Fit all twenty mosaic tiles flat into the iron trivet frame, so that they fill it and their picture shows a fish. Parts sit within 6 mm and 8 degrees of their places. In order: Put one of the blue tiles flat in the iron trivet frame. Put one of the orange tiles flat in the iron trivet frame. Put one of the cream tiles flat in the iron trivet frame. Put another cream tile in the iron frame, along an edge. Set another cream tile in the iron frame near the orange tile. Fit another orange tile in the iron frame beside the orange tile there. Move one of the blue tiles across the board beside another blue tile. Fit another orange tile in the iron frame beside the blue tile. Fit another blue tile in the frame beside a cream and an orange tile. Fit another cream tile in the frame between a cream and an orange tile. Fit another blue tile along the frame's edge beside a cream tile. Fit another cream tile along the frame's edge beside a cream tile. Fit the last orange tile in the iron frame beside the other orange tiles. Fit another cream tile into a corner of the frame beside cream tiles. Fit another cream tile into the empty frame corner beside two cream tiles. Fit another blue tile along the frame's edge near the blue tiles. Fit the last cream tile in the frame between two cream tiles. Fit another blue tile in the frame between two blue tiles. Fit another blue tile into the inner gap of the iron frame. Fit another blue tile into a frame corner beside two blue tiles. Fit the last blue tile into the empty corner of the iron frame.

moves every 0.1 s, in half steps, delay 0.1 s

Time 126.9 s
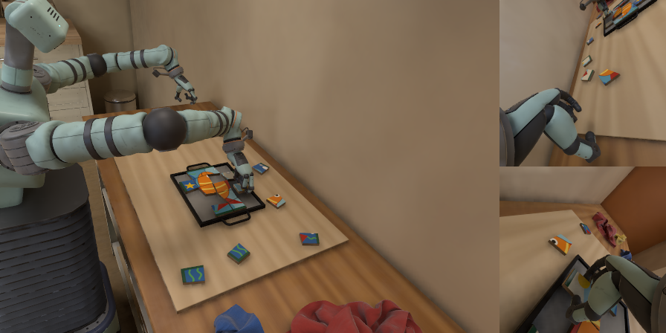C533 R510647444500600500548500413020t514516591i514561591m505538553e463581402 L448638573500600499407500538026t513488591i513434592m506463562e356607579

hold
R496504498502500501500
R498510499
R498512499
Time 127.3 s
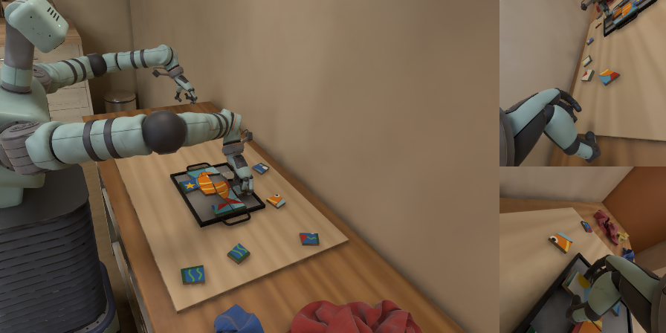C533 R510648443499600502548502412020t514516591i514561591m505538553e463581400 L448637573500600499407500538026t513488591i513434592m506463562e356607579

R498508499
R498502499
hold
R496498498
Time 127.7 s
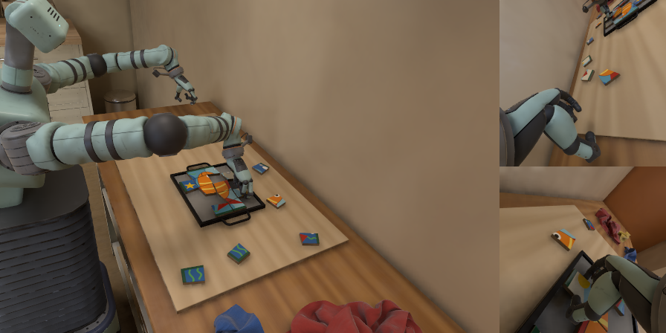C533 R510651443499600503548503412020t514516591i514561591m505538553e463583401 L448638573500600499407500538026t513488591i513434592m506463562e356607579

hold
hold
hold
R499496497
hold
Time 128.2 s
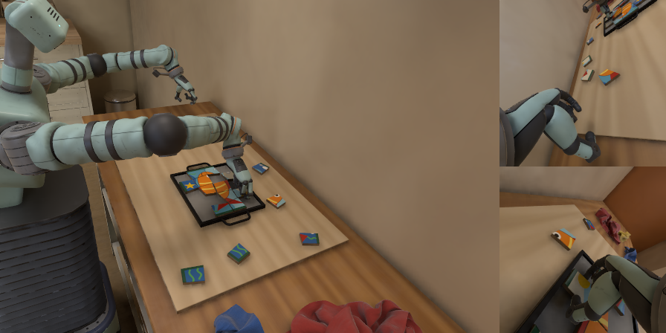C533 R510651443499600503548503412020t514516591i514561591m505538553e463583401 L448638573500600499407500538026t513488591i513434592m506463562e356607579

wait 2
R496496498
Rt500505498i500495499
Rt500502500i500498500
Rt500499500i500501500
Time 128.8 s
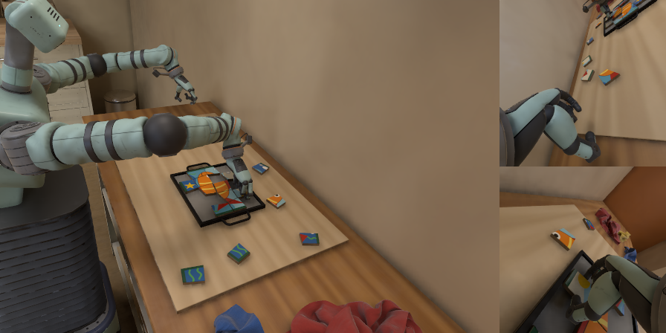C533 R510651443499600503548503412020t514516591i514561592m505538553e463583400 L448637573500600499407500538026t513488591i513434592m506463562e356607579

Rt500498500
Rt500497500i500502500
hold
hold
R496486498t499500500i500501500m500499503
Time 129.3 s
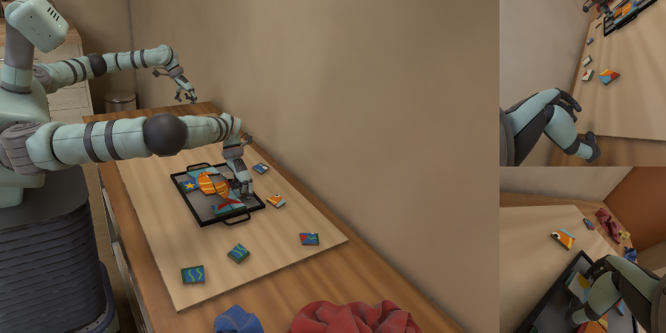C533 R510651443499600503548503412024t514513591i514563592m505538553e463583400 L448638573500600499407500538026t513488591i513434592m506463562e356607579

R499474497t499499500i499503500m500499506
R512470495500498500500t499497500i499505500m500498506
R529472493498492499500m500500505
R556478489498484499500m500500504
